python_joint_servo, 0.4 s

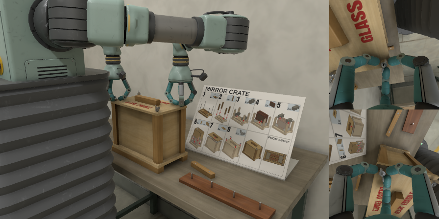R joints 86 33 -91 105 -128 106 55, 481 -138 1026, 0 0 -100, -96 30 0, 18, tips 0 -23 133, 14 6 132, -6 12 130. L joints 106 29 -119 130 -114 77 -89, 366 115 1025, 0 0 -100, -96 -27 0, 20, tips 0 18 132, 15 -11 133, -16 -4 131. Torso joints 476. Base. Camera -227 -738 1261, 69 67 -26, 69 -72 -1
right.servo_j([1.497, 0.581, -1.585, 1.834, -2.237, 1.857, 0.966])
right.gripper.move(0.018)
right.move_thumb(0.000, -0.023, 0.133)
right.move_index(0.014, 0.006, 0.132)
right.move_middle(-0.006, 0.012, 0.130)
left.servo_j([1.853, 0.504, -2.069, 2.262, -1.985, 1.340, -1.546])
left.gripper.move(0.020)
left.move_thumb(0.000, 0.018, 0.132)
left.move_index(0.015, -0.011, 0.133)
left.move_middle(-0.016, -0.004, 0.131)
torso.move(0.476)
base.move(0.000, 0.000, 0.000)

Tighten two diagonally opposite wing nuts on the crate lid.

right.servo_j([1.503, 0.582, -1.585, 1.835, -2.233, 1.863, 0.963])
right.gripper.move(0.040)
right.move_thumb(0.000, -0.027, 0.133)
right.move_index(0.023, 0.013, 0.133)
right.move_middle(-0.025, 0.014, 0.132)
left.servo_j([1.861, 0.506, -2.065, 2.263, -1.978, 1.344, -1.550])
left.gripper.move(0.038)
left.move_thumb(0.000, 0.026, 0.133)
left.move_index(0.023, -0.014, 0.132)
left.move_middle(-0.023, -0.014, 0.132)
